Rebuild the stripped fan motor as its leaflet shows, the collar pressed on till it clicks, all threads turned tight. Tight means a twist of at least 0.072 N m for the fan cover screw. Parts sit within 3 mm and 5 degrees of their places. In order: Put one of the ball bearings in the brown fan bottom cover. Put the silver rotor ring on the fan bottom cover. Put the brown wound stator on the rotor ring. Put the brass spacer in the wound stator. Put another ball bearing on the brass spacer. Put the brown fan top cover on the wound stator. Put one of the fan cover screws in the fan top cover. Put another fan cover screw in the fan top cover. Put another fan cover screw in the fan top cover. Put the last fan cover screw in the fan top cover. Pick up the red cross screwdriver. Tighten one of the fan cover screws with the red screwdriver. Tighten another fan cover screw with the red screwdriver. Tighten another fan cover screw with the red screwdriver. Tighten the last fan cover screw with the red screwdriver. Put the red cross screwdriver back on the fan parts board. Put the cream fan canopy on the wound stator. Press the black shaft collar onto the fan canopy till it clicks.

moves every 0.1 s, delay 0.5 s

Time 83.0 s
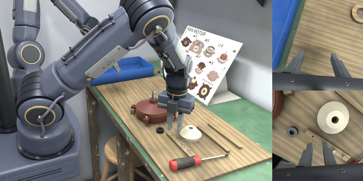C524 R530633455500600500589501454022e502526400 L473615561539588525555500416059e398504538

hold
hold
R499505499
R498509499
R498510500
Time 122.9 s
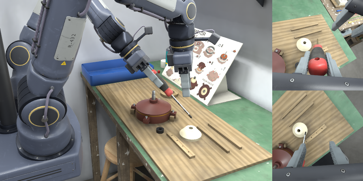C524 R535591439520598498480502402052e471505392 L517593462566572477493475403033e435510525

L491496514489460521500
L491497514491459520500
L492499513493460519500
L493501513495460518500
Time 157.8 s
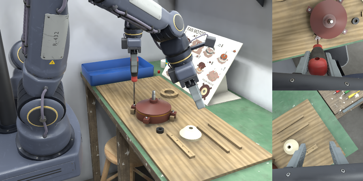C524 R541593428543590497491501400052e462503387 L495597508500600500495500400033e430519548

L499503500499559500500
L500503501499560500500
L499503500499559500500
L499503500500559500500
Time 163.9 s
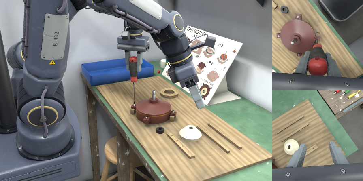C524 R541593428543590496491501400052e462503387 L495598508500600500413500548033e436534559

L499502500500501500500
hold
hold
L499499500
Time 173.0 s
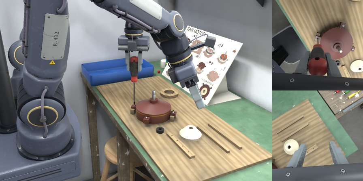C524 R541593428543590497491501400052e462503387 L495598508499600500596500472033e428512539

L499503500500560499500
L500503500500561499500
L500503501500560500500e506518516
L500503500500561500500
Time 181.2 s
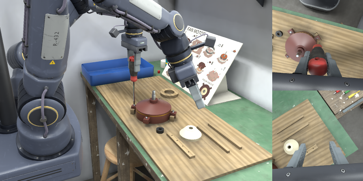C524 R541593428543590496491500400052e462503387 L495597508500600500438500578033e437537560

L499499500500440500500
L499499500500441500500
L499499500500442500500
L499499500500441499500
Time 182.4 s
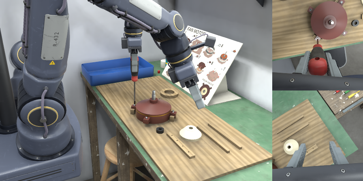C524 R541593428543590496491500400052e462503387 L495597508500600500521500402033e429517545

L499499500500440500500
L499500500500444500500
L499503500500465500500
L499505500500491500500
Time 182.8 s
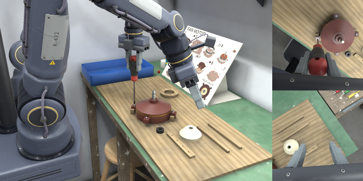C524 R541593428543590496491500400052e462503387 L495597508500600500589500455033e428513540

L499504500500521500500
L498503500500545500500
L498503500500555500500
L498502501500557500500
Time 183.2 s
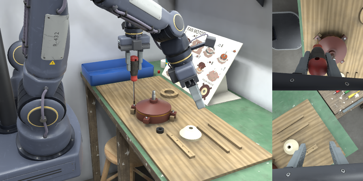C524 R541593428543590496491500400052e462503387 L495597508500600500592500539033e427510534

L499502501500557500500e504510516
L499502501500557500500
L499502501500557500500
L499502500500558499500
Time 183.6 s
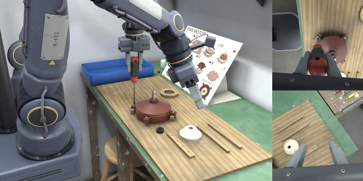C524 R541593428543590497491501400052e462503387 L495598508500600500598500518033e428511536

L499502500500559499500
L499502500500558499500
L499502501500556499500
L499503501500558499500
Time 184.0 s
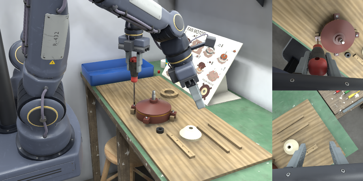C524 R541593428543590497491501400052e462503387 L495598508499600500579500439033e429514542

L500503500500558499500
L500503500500553499500e506516514
L500503500500534499500
L500503500500514499500
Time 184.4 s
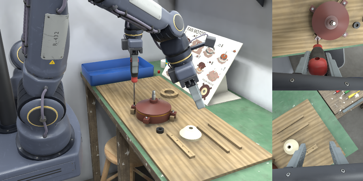C524 R541593428543590497491501400052e462503387 L495598507500600500506500400033e430518546

hold
hold
L499503500499526499500
L499502500499547499500
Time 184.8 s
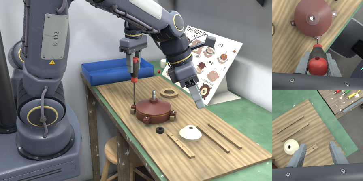C524 R541593428543590497491501400052e462503387 L495598508500600501431500428033e432524552

L499502500500537499500
L500502500500516499500
hold
hold
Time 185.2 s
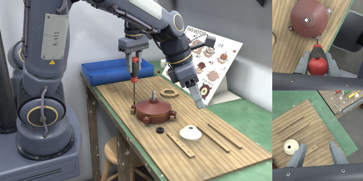C524 R541593428543590496491501400052e462503387 L495598508500600501424500435033e433525552

L499497500500503499500
L499491500500500499500
L500487501500482499500
L502485501500461499500
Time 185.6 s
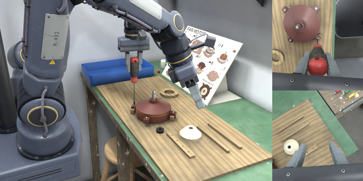C524 R541593428543590496491501400052e462503387 L495598508500600500404500473033e433528555

L506491503500452500500
L510494504500449500500
L512495505500450500500
L514494506500451499500e506497491
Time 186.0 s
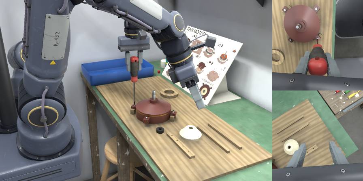C524 R541593428543590496491500400052e462503387 L495597508500600500405500470033e433527555

L516493507500449499500
L517494507500450500500
L518494507500450500500
L519495507500450499500
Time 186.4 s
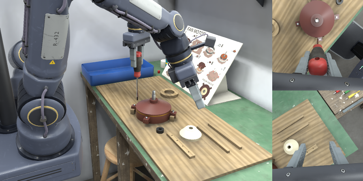C524 R541593428543590496491500400052e462503387 L498593509500600500448500415033e432522550

L519495507500450499500
L518496508500450500500
L516496507500450500500
L515497506500451499500
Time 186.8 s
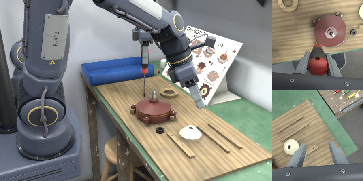C524 R541593428543590496491500400052e462503387 L506591513500600500521500402033e435521546

L513498505500450499500
L510499504500450500500
L507502503500450500500
L504504502500453500500
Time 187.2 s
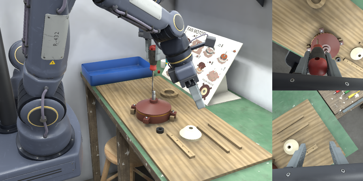C524 R541593428543590496491500400052e462503387 L514589516500600500583500444033e440520540

L501503501500470500500
hold
hold
L499499500
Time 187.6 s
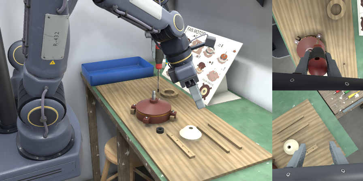C524 R541593428543590496491500400052e462503387 L520589518500600500599500516033e443520536

L499500500
L499508501
L500515502
L500515502
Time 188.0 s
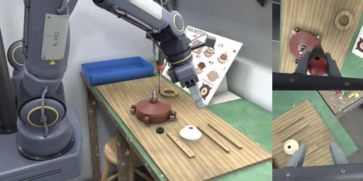C524 R541593428543590496491501400052e462503387 L521590518500600500587500549033e445520533

L499511501
L499509500
L499507500500503500500
L499504500500524500500
L499504500500547500500
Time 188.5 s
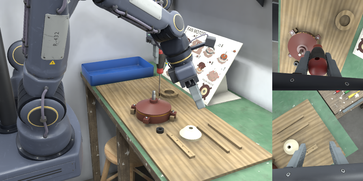C524 R541593428543590496491501400052e462503387 L521594519499600500587500549033e445521534

L499504501500559500500
L499503501500559500500
L499503501500559499500
L499503501500560499500
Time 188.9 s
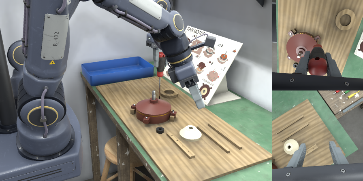C524 R541593428543590497491501400052e462503387 L521597519500600500590500544033e446522535

L499503501500561499500
L499503501500560500500
L500503500500561499500
L500503500500560499500
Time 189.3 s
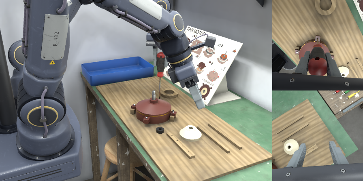C524 R541593428543590497491501400052e462503387 L521597519499600500593501462033e447525539

L500503500500560499500
L500503501500561499500
L500503501499560499500
L500503501499561499500
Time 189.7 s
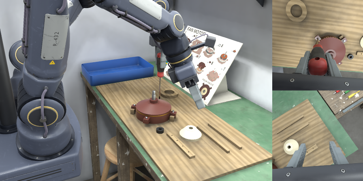C524 R541593428543590497491501400052e462503387 L521597519499600500528501404033e447529543

L500503500500560499500
L499503500500559499500
L500503500500559499500
L500503500499560500500
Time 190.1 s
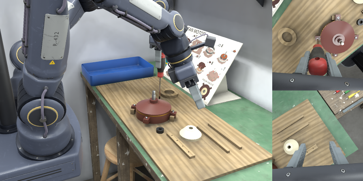C524 R541593428543590497491501400052e462503387 L521598519500600501442500419033e448533547

L500503500499559500500
L499503500499561499500
L499503500499560499500
L499503499500556500500
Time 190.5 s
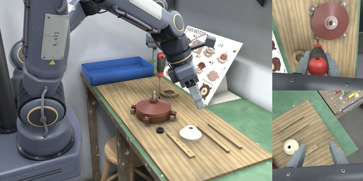C524 R541593428543590497491501400052e462503387 L521598519500600501400500494033e449537550

L499503499500535500500
L499503500499513500500
hold
hold
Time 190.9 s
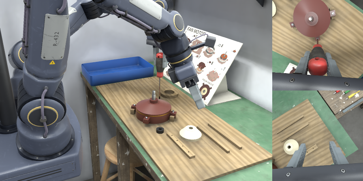C524 R541593428543590496491501400052e462503387 L521598519500600500433500574033e450542552

L499499499
L499495500500496500500
L499495500500475500500
L499496500499453499500
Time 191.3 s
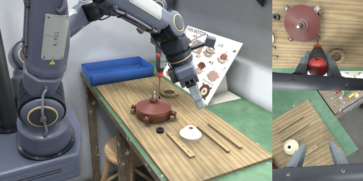C524 R541593428543590496491501400052e462503387 L521598519500600500469500595033e451544553

L499498499499443499500
L499499499500441500500
L499499500500442500500
L499499500499441500500
L498499500499439500500
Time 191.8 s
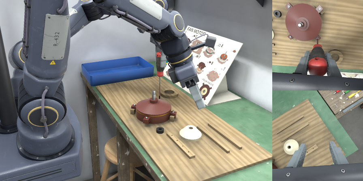C524 R541593428543590496491500400052e462503387 L521597519500600500455500589033e451543553

L499499500500441500500
L499499500500441500500
L499498500500441499500e499493495
L498499500500441500500
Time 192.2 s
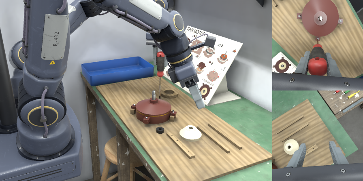C524 R541593428543590496491500400052e462503387 L521597519500600500403500524033e449539551

L499499500500442500500
L499499500500442500500
L499499500500441500500
L499499500500441500500
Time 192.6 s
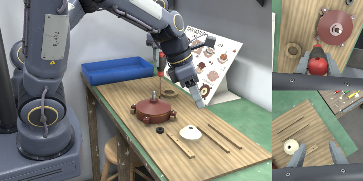C524 R541593428543590496491500400052e462503387 L521597519500600500422500438033e448534548

L499499500500440500500
L498499500500441500500
L499499500500441500500
L499499500500441500500
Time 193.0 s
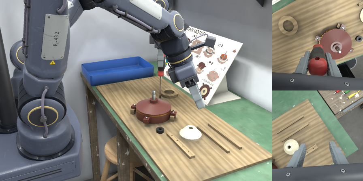C524 R541593428543590496491500400052e462503387 L521596519500600500499500400033e447531545

L499499500500441500500
L499499499500440500500
L498499499500444500500
L499502500500466500500
